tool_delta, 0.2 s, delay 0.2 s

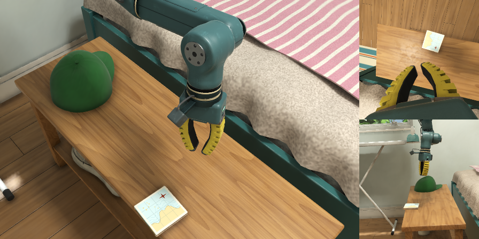R 43 650 479, -1 98 -19, -94 5 35, 13. Camera 871, 0 76 65, 100 0 0

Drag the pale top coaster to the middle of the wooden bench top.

R520554565508521473488
